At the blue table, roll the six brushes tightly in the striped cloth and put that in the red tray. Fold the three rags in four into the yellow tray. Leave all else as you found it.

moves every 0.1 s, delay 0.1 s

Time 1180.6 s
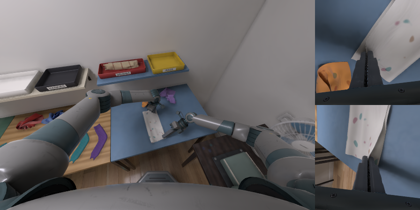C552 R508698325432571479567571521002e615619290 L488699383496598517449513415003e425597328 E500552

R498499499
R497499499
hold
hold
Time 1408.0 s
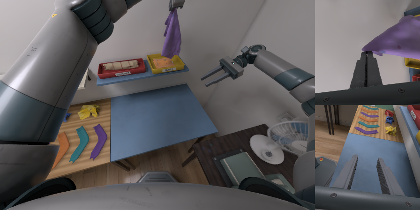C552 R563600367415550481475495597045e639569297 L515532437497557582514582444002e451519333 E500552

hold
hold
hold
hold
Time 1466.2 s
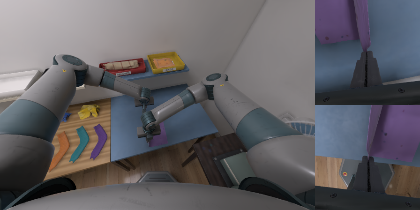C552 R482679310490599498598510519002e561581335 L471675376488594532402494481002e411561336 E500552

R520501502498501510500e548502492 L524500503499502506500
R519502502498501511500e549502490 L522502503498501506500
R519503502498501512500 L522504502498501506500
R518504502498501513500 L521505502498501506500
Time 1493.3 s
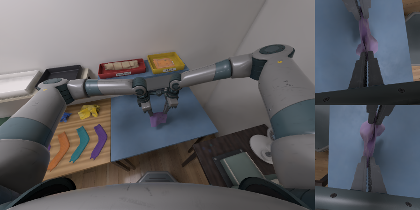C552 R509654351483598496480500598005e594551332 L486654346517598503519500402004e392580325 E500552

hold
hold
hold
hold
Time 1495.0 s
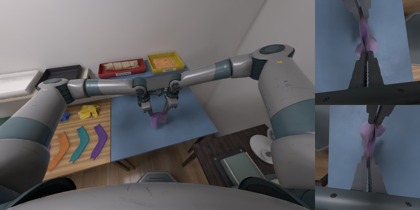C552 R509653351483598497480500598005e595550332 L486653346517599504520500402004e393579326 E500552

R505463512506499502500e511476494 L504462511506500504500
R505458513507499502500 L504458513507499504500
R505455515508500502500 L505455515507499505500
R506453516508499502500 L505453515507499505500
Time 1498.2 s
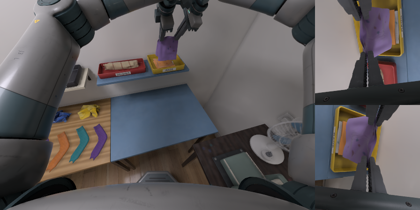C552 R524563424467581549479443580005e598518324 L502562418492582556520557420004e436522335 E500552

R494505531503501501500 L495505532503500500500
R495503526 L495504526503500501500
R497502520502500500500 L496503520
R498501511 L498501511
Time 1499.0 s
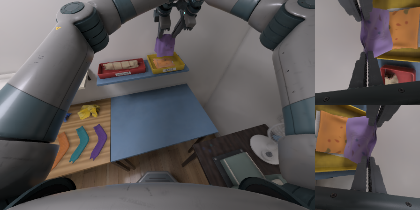C552 R523565439467579552480440578005e586523330 L500565434492580560519560422004e444526335 E500552

L498500498
hold
R498499498
R497498498
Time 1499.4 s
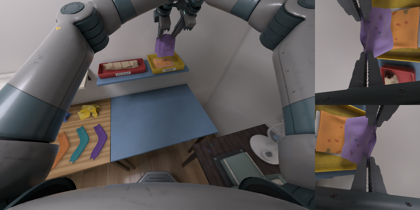C552 R523565440467579552480440578005e586523330 L500565434492580560519560422004e444526335 E500552

hold
hold
R499499498
hold
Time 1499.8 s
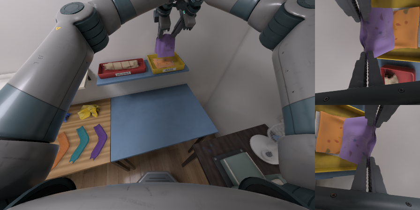C552 R522565440467579552480440578005e586523330 L500565434492580559519560422004e444526335 E500552

hold
hold
hold
hold
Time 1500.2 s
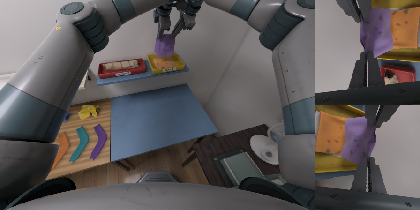C552 R522565440467579552480440578005e586523330 L500565434492580559519560422004e444526335 E500552

hold
hold
hold
hold
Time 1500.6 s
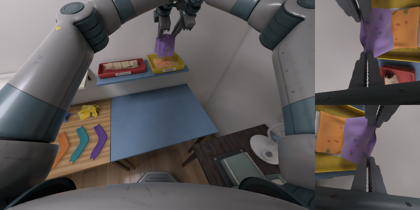C552 R522565440467579552480440578005e586523330 L500565434492580559519560422004e444526335 E500552

hold
hold
hold
hold
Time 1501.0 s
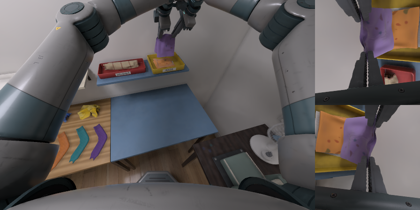C552 R522565440467579552480440578005e586523330 L500565434492580559519560422004e444526335 E500552

hold
hold
R499502503502500500500 L498502504502500500500
R498506509503500501500 L497506509503500500500e507505501
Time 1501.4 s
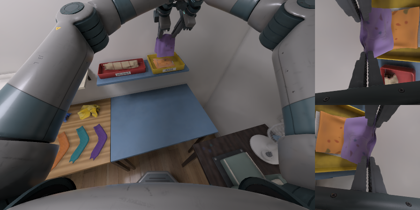C552 R522565440467579552480440578005e586523330 L500565434492580560519560422004e444526335 E500552

R497510515503500501500 L496510515504500501500
R496512518504500501500 L495512518504500501500
R495513518504500501500 L494513518504500501500
R496513517504500501500 L494512517504500501500
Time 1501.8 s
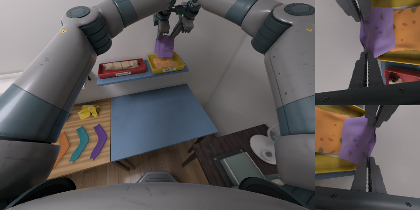C552 R521569446466576555481437575005e583527332 L499569440491577563519563425004e446528336 E500552

R496510515504500501500 L494510516504500501500
R495508514 L495509514
R495508513503501500500 L495508513503500500500
R495508512503501500500 L495507512503500500500
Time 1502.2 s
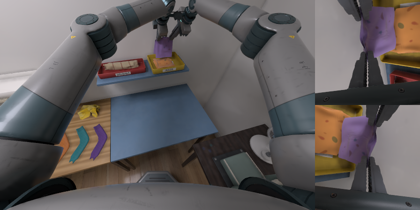C552 R520573452465574558481434573005e579532334 L498573446490575565518566427004e449532336 E500552

R496508509 L495507510
R497506506 L496507506
R498505500 L498506500
R500505495 L499505495
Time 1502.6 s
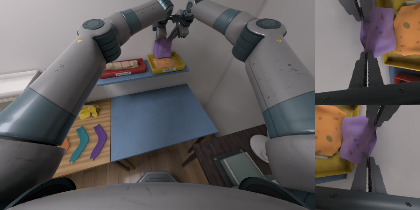C552 R519577456465572560482432571005e574535336 L497576450490574567518567428004e452535336 E500552

R501505490500500500500 L500504490500500500500
R502505488499500500500e504499500 L501504488499500500500
R502505487498500500500e504499499 L502505487498500500500
R503504486498500499500 L501505486498500499500
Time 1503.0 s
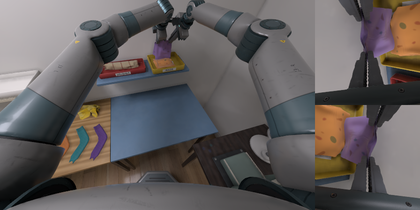C552 R520579454465573559482433572005e577535335 L497578448490574567518567428004e449536337 E500552

R502504485498500499500 L501505486498500499500
R502504485498500499500 L501505486498500499500
R502503487498500500500 L502504487
R502502489 L501503489498500500500
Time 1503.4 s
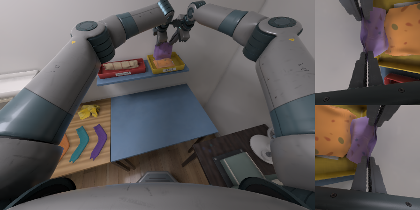C552 R521581449466575557481435574005e582534334 L498581443491576565518565426004e446537337 E500552

R501501493499500500500 L500501492
hold
hold
hold
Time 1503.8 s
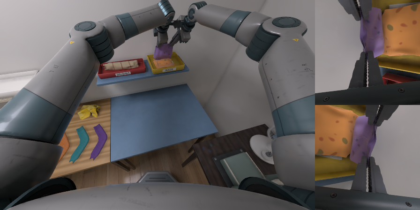C552 R521582448466575556482436574005e584533333 L499581442491577564518564425004e445537337 E500552

hold
L499499498
hold
R500498497
L498499497
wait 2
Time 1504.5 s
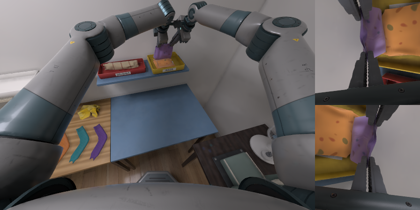C552 R522582447466575556481436574005e584533333 L499582441491577564518564425004e445537337 E500552

hold
hold
R501503492499500499500 L500502493
R502507486498500499500 L501506487499500499500e497502501
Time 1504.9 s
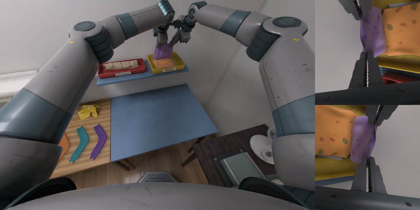C552 R521582447466575556481436574005e584533333 L498582441491577564518564425004e444537337 E500552

R504510482498500499500 L502510482498500499500e496504502
R504510481498500499500 L503511481497500499500e497504501
R504511482498500499500 L503512482497500499500
R503511484497500499500 L502511484497500500500
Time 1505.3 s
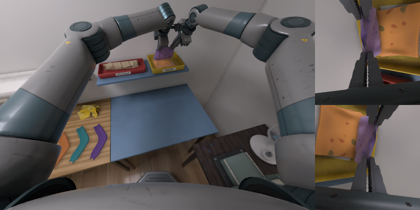C552 R523585442467577554481438576005e589533332 L500585436492578562519562424004e441537338 E500552

R503511486 L501511486
R502510487498500500500 L501510487498500500500
R502510487498500500500 L501511487
R502510487 L502511487498500499500
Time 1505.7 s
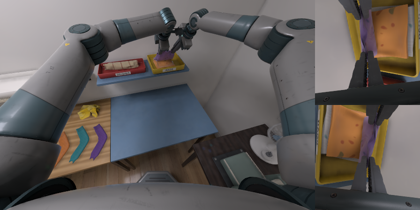C552 R524590437467579552480440578005e593534330 L501590431492580560519560422004e439538338 E500552

R502512486498500499500 L502512486498500499500
R502513486497500499500 L501513486497500499500
R503514486497500499500e501504501 L501514486
R503514487497500499500e501503500 L501515487497500500500
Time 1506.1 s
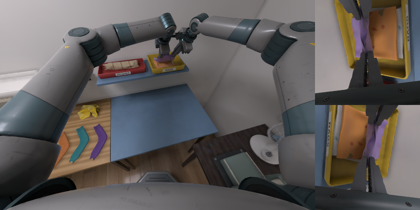C552 R525595433467580550480443579005e596535330 L502594427493582557519558421004e437541338 E500552

R502513488498500499500 L501514489
R501512490498500499500 L501512490498499499500
R501511491 L500510491498499499500
R501511492 L500510492
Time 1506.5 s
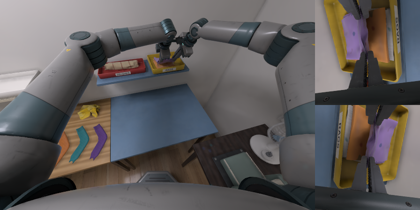C552 R526600429468582548480445581005e598535329 L503600423493583555520555419004e436543338 E500552

R501510492 L500511492499500500500
R501510492 L500511492
hold
L499502496
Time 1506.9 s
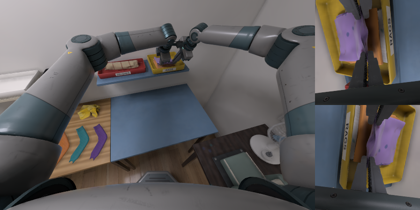C552 R527604427468582547479445581005e600537328 L503604421493584554520554419004e436546338 E500552

hold
R499499498
hold
R499499499500500500504 L499499499500500500510
R499498500 L498498500500500500505
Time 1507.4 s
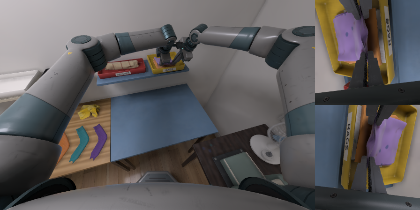C552 R527604427468582547479445581005e600537328 L503604421493584554520554418004e435546339 E500552

R498498501500500500512 L498497501500500500511
R498497502 L498497503
R497496503500500500506 L498496503500500500507
R498495503 L498496503
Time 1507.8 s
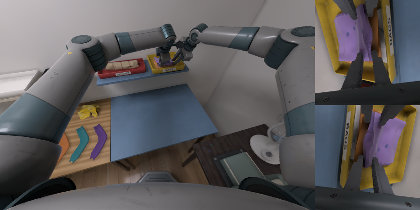C552 R527604428468582547480445581020e599538328 L503604422493584554520554418020e436546339 E500552

R498495502 L498495502
R499494499 L499494499
R499492496500500499500 L500492496
R500490492499500499500 L500489493e500493499
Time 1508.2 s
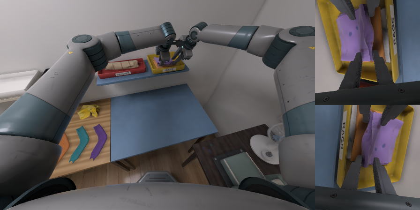C552 R526603429468582547480446581026e598537329 L503603423493584554520554418026e436545338 E500552

R501488490 L501487491
R502486489499500500500 L501486489499500499500
R502484489499500500500 L501485489
R502482490 L501482489498500500500
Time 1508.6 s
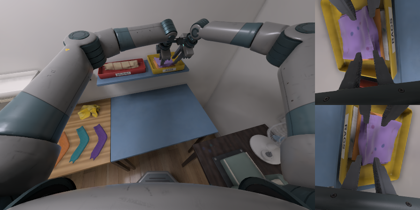C552 R527599426468583546479447582026e600535328 L504599421493584554520554418026e436543338 E500552

R501479490498500499503 L501479489498500500503
R501475489498500499500e498486498 L502476489498500499500
R501473489498500499500e498484497 L501475489498500499500
R501476489498500499500 L501476490
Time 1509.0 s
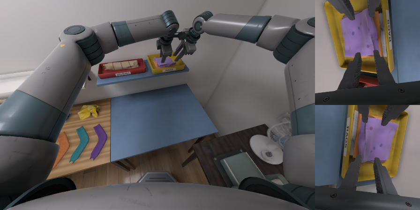C552 R528592423469584545479448583029e601531326 L504592417494585552521552417029e435539338 E500552

R501480491 L501480491498500500500
R500488495 L500488494
R499494498499500500500 L499494497
R499499499
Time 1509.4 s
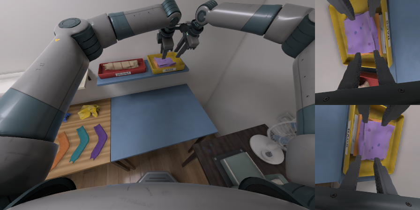C552 R528585421469585543479450584029e602526325 L505585415494586550521550416029e435535338 E500552

hold
hold
hold
hold
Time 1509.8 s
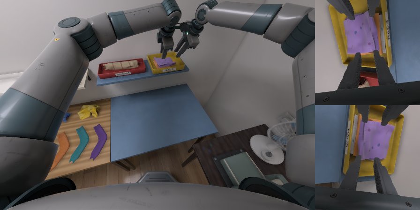C552 R528585420469585542479451584029e602526325 L505585414494587550521550416029e435534337 E500552

R504494489499500500507 L496495489499500499508
R509490480497500499517 L494491478497500498517
R515486470495500499500 L491486467495501497500e480492498
R517484465494500498509 L490484460494501496509e476491497
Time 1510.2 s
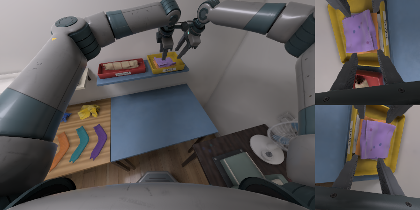C552 R530584417470586541479452585046e604525323 L504584411495587549521548415046e433534337 E500552

R519485462493500498500 L487486458493501496500
R519490462493500498508 L486489457493501497508
R520495462492500498500e517493486 L484495457492501497500
R522501462492500497508 L482500455492501497509
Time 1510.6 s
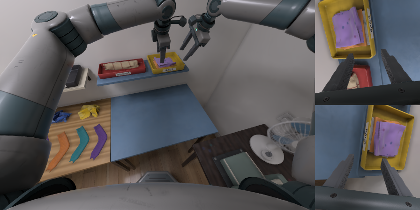C552 R537579405471589535478459588063e612521318 L500579398500591542522541412063e423531336 E500552

R523503460491501497500 L479504453492502497500
R523506457491501497508 L476506451491502497508
R524506456491502497500 L475508450491502497500e463508492
R525507457492502497507 L475508450491502497506e464508491
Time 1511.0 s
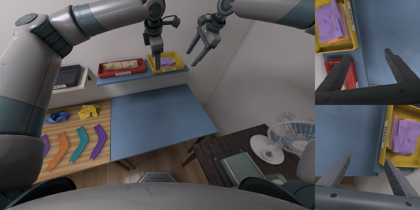C552 R545580391474593526478469592079e620520311 L494580381504594534522532408080e411532334 E500552

R523508460492502497500 L476509453491502497500e468508491
R521508464492502498504 L477508457492502497504
R517506470493502498500 L481507464493502498500
R513505477e509500491 L484506472494501499500
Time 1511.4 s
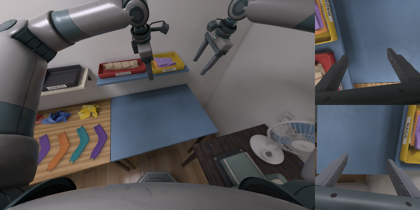C552 R554583377478596517479478595090e628520305 L485583365508597524520522405090e398535331 E500552

R507502485497501499500 L491503483496501499500
L495501491
hold
hold
